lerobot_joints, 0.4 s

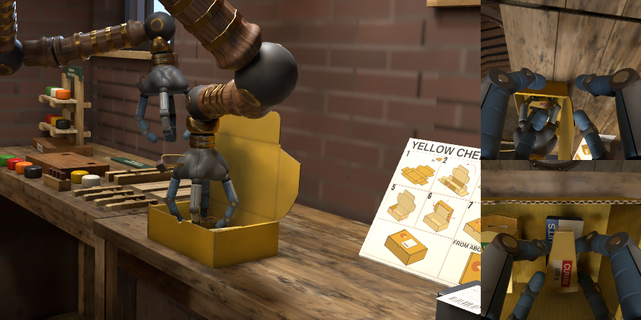R joints 13 51 -100 90 51 -82 29, 505 125 48, 0 0 -100, 58 82 0, 58, tips 0 -31 178, 38 2 178, 3 46 178, -47 -2 177. L joints -93 -51 85 121 63 -97 -87, 521 351 227, 4 -21 -98, 49 85 -16, 65, tips 0 42 179, 43 0 178, 0 -43 178, -43 0 179. Torso joints 543. Base. Camera -165 -1270 452, 48 86 -16, 88 -48 4
{"right_j1.pos": 12.9, "right_j2.pos": 51.3, "right_j3.pos": -100.2, "right_j4.pos": 90.3, "right_j5.pos": 50.6, "right_j6.pos": -81.9, "right_j7.pos": 29.0, "right_grip.pos": 30, "right_thumb_x.pos": 0.0, "right_thumb_y.pos": -31.3, "right_thumb_z.pos": 178.1, "right_index_x.pos": 37.6, "right_index_y.pos": 1.6, "right_index_z.pos": 178.1, "right_middle_x.pos": 2.7, "right_middle_y.pos": 46.4, "right_middle_z.pos": 177.9, "right_ring_x.pos": -47.5, "right_ring_y.pos": -1.6, "right_ring_z.pos": 177.4, "left_j1.pos": -93.3, "left_j2.pos": -51.5, "left_j3.pos": 85.3, "left_j4.pos": 121.2, "left_j5.pos": 62.8, "left_j6.pos": -97.1, "left_j7.pos": -86.6, "left_grip.pos": 34, "left_thumb_x.pos": 0.0, "left_thumb_y.pos": 42.4, "left_thumb_z.pos": 178.6, "left_index_x.pos": 42.8, "left_index_y.pos": 0.0, "left_index_z.pos": 178.5, "left_middle_x.pos": 0.0, "left_middle_y.pos": -42.7, "left_middle_z.pos": 178.4, "left_ring_x.pos": -42.5, "left_ring_y.pos": -0.1, "left_ring_z.pos": 178.7, "t1.pos": 542.6, "forward.pos": 0.0, "left.pos": 0.0, "turn_left.pos": 0.0}

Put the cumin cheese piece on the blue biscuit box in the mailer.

{"right_j1.pos": 12.9, "right_j2.pos": 51.3, "right_j3.pos": -100.1, "right_j4.pos": 90.3, "right_j5.pos": 50.6, "right_j6.pos": -81.9, "right_j7.pos": 29.0, "right_grip.pos": 35, "right_thumb_x.pos": 0.0, "right_thumb_y.pos": -40.7, "right_thumb_z.pos": 178.1, "right_index_x.pos": 44.7, "right_index_y.pos": 0.7, "right_index_z.pos": 178.1, "right_middle_x.pos": 1.3, "right_middle_y.pos": 53.6, "right_middle_z.pos": 177.9, "right_ring_x.pos": -55.7, "right_ring_y.pos": -0.7, "right_ring_z.pos": 177.5, "left_j1.pos": -93.3, "left_j2.pos": -51.5, "left_j3.pos": 85.3, "left_j4.pos": 121.2, "left_j5.pos": 62.8, "left_j6.pos": -97.1, "left_j7.pos": -86.6, "left_grip.pos": 34, "left_thumb_x.pos": 0.0, "left_thumb_y.pos": 42.8, "left_thumb_z.pos": 178.1, "left_index_x.pos": 43.1, "left_index_y.pos": 0.0, "left_index_z.pos": 178.5, "left_middle_x.pos": 0.0, "left_middle_y.pos": -43.0, "left_middle_z.pos": 178.5, "left_ring_x.pos": -42.7, "left_ring_y.pos": -0.1, "left_ring_z.pos": 178.7, "t1.pos": 542.7, "forward.pos": 0.1, "left.pos": 0.0, "turn_left.pos": 0.0}
